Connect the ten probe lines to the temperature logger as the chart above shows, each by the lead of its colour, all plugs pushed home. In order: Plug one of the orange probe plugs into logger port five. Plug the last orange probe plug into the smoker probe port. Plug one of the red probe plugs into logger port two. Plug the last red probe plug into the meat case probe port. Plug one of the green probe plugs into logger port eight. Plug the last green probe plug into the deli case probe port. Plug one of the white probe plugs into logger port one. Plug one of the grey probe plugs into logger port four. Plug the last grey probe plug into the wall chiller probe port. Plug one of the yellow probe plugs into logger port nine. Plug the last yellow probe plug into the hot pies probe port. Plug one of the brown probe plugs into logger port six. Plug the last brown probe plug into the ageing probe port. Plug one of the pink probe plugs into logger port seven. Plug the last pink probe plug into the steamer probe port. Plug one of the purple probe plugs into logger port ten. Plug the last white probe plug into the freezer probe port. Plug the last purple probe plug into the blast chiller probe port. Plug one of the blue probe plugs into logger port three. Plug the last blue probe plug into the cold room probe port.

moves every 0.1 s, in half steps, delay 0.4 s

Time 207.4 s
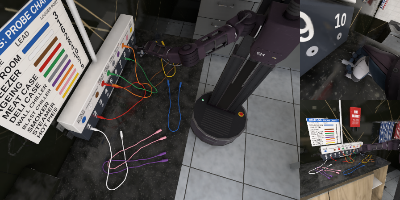C560 R476732471458591506514500599001t515529589i516547590m505537560r492534553l482533548e540667405

Rt501512494i503488493m500500498r500500498
R502498500t501511494i502489494m500500498r500500498l500501498
R502482500t501512494m500500498r500501498
R502458500i502488493m500501498
R502430498t501508496i501492495r499501499l500501499
R502408498t500504498i499495497r499501499e496434491
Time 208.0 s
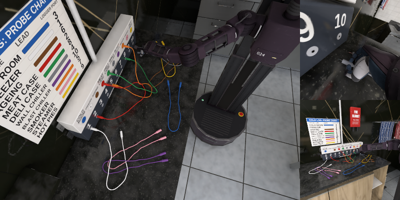C560 R476732471458591506514500599001t515529589i516547590m506537555r492534550l483533545e540667405

R504398499e498428491
R504394501t501506498i500494497r500501499l500501500e504432491
R502394500t501508496i501492496r500501499e508438491
R500394500t502510495i502491495e507440497
R502404500t502511494i502490494e506452499
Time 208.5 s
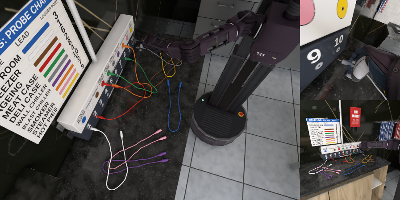C560 R476717471458591506514500599002t515528590i516547591m506538553r491535548l482534543e540658402

R502414500t501512494i502489493e506458501
R504432501t501513494e506468501
R502446500t501509496i499492495e504476503
R502468500t502505498i499496498e502488502
Re500498502
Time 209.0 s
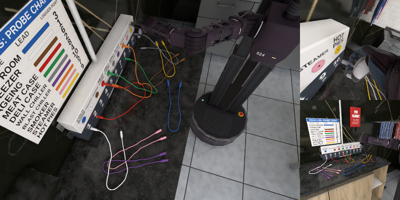C560 R476691471458591506514500599002t515528589i517547591m506538553r491536547l482535543e542642400

hold
hold
hold
hold
R504500499
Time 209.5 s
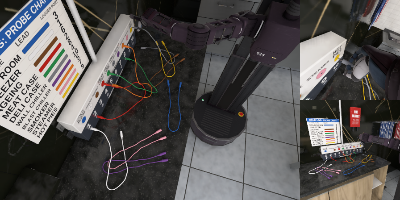C560 R476682471458591506514500599002t515528590i516548591m506538553r491536547l482535543e543636400

hold
hold
hold
B502501498
B508504493
R502498498 B517509486
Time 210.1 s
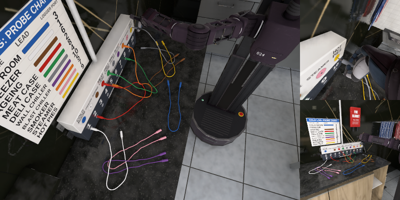C560 R476682471458591506514500599002t516528590i516548591m506538553r491536547l482535543e543636400

B527515479
B535519472
B543523465
B550526459
B555529455
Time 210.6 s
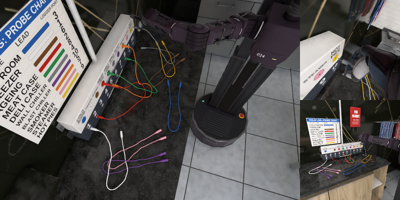C560 R477683472458591507517501599002t516528590i516548591m506538553r491536547l482535543e543636398

B560531451
B563532449
B565532448
B564532448
B561531449
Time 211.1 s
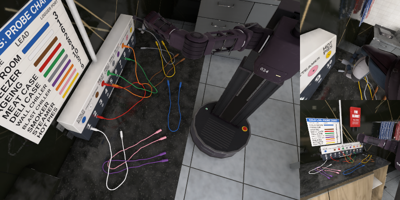C560 R484682467459591512530500595002t516528590i516548591m506538553r491536547l482535543e539636387

B559530452
B554528456
B548525461
B542522465
B535518471
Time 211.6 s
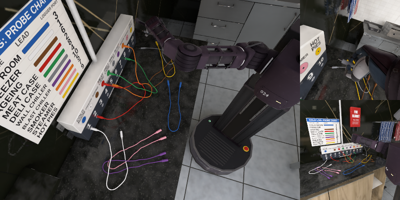C560 R491682461463591520547500588002t516528590i516548591m506538553r491536547l482535543e530636373

B526514479
B516509487
B507504494
hold
hold
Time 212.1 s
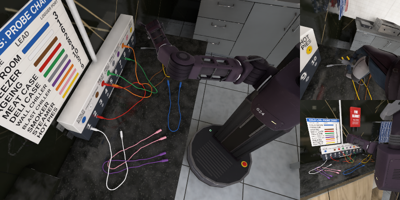C560 R495682456465591525558500581002t516528590i516548591m506538553r491536547l482535543e523636363

hold
hold
R508506470498500501500
R514514443497498503500
R519522417492494507500
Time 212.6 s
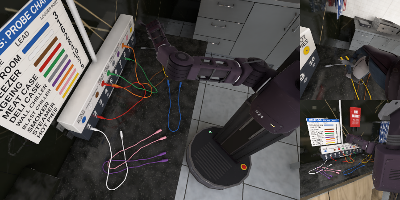C560 R496683456466591525559500580002t516528590i516548591m506538553r491536547l482535543e521636361

R523526401486492508500t500506497i501493496e522458435
R523528397482492510500t500508496i501492495e528446441
R523530397482490510500t501509496i502491495
R521530397482490510500t501510495i502490494
R517530397480490510500t502512494i502489493
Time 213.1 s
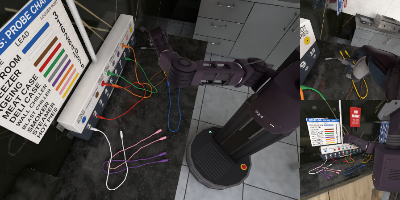C560 R499686443462590520557505582002t516528590i516548591m506538553r491536547l482535543e523634352

R508530395480490510500i499488493e536456466
R502532395480490508500t503514493i501487492e533464471
R490532398481490508500i503487493e527476471
R480534398480490508500
R468534401480490508500
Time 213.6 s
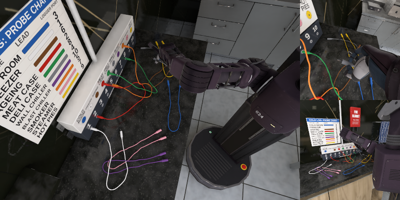C560 R503694416453588503549524584001t515528590i516547591m506538553r491536547l482535543e531621338

R461532405480490508500
R455530407481490508500e507510481
R451528406481490506500e503506491
R442528411483490505500e498514492
R434526420483492507500e491524492
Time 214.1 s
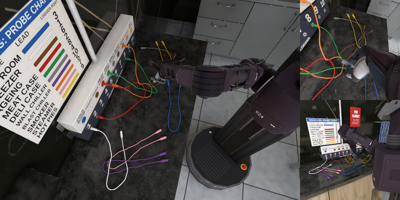C560 R498703390447584484539541583001t515528590i516547591m506538553r491536547l482535543e538616330

R424526429483492507500e482538497
R416526442483490505500e472542511
R405526470483490505500e458546535
R399524497481490508500
R397520519485494507500
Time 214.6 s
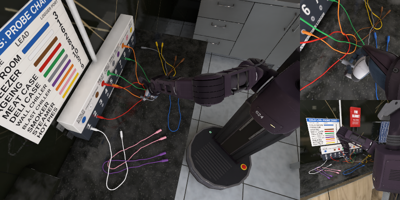C560 R483710368445577468530555578001t515529590i516547591m506538553r491536547l482535543e538620326

R402514529491496505500
R422510538
R445508546
R471504550
R491500547
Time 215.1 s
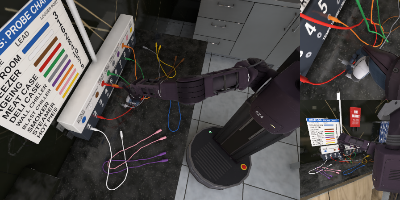C560 R458716363445570454523566572001t515529590i516547591m506538553r491536547l482535543e528633334

R503498530t501512494i502489493e494498527
Rt501508497i501493496
Rt501506498i501494497
hold
hold
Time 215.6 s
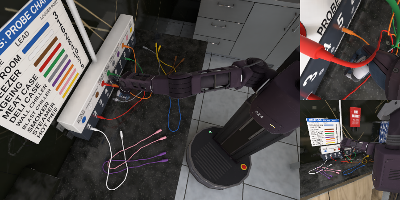C560 R447718374445569453522567571001t515529590i516547591m506538553r491536547l482535543e522645346

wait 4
R502496501
hold
hold
hold
R497498505501508502500
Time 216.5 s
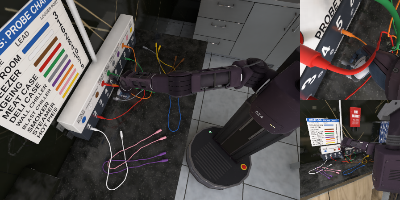C560 R447718374445569453522567571002t515528591i516547592m506538553r491536547l482535543e522644348

R492500509501516504500
R489500512501520504500
R491500511501520504500t500508497
R494498508501514502500
R499498502501506502500
R502498501
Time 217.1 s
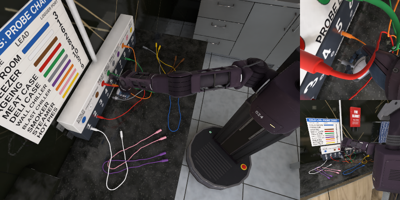C560 R446718375442568456525567570002t515528591i516547592m506538553r491536547l482535543e522645348

hold
hold
R504496501499496498500
R503496503499492498500
R502496508499488498500
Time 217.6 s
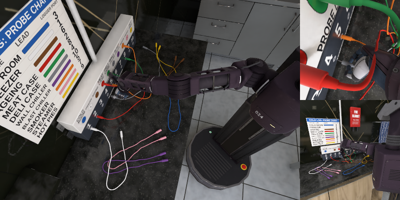C560 R444718377436567462530567568002t514528591i516547592m506538553r491536547l482535543e522648348

R502496506499488496500
R499496504
R495498504
R495498504
R494498502
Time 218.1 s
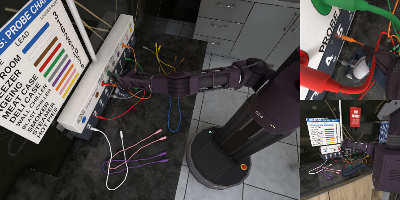C560 R444718378440568458527566570002t514528591i516547592m506538553r491536547l482535543e521648349

R494498502
R494498502
hold
hold
Rt502509496i501492496
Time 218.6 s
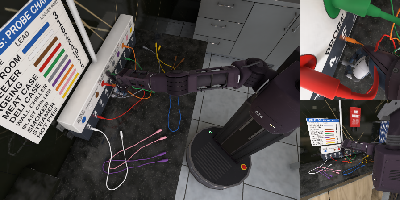C560 R442718379441569457527566570002t514528591i516547592m506538553r491536547l482535543e521649352

Rt502507497i501493497
R502498499
hold
Rt502509496i502491495
Rt502510495i502490494
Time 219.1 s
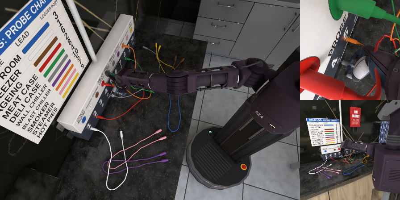C560 R442718379441569457527566570002t514528591i515547592m506538553r491536547l482535543e520650354

Rt502512494i502489493
Rt503517490i503484489
Rt504521486i504481485
R500498500501502502500t504520488i504482487
R498498501502508508500t503517491i503485490
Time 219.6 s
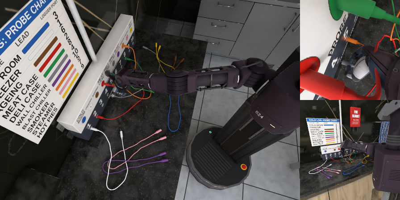C560 R442718379441569457527566570001t514528590i516547592m506538553r491536547l482535543e520650354

R496498501503512511500t503519489i504483488
R492496500503514511500t504521487i505481486
R490496501504512507500t505522486i505480485
R490496503503508503500
R490496503
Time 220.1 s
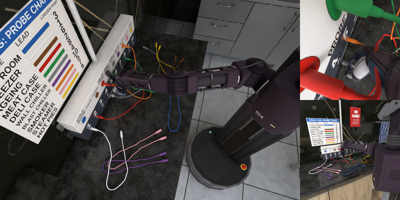C560 R441718379438567460527567569001t513529590i516547592m506538553r491536547l482535543e520650353

R487496504500502500500i505479484
R485496505499502498500
R483498505
hold
R488500502
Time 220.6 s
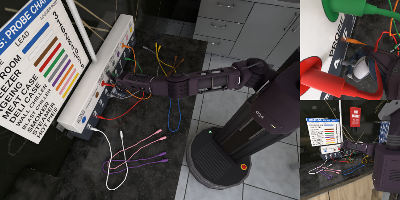C560 R439718379433565465529567569000t512530590i515547592m506538553r491536547l482535543e521652351

R492498500
hold
hold
hold
R496498499t506519488i505481486m500500501r500500501
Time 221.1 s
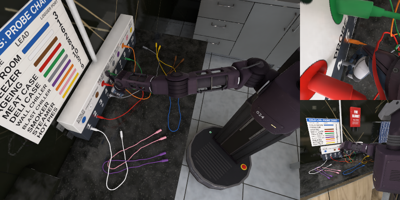C560 R438717380432565466530567568000t511530590i515548592m506538553r491536547l482535543e520654353

R499498498t504509495i502491493m500499504r500498502l500500501
R501498498t503497499i500505498m500498507r500499504l500499504
R503498497t503492501i499510499m500500505r500499505l501498504
Rt503491502i499510500m500500503l500498504
R506496498t501493501m500500504l500499503
R520486502t500498500i500502501r500500502l500499503
R537478506i500499500l500500504e508450479
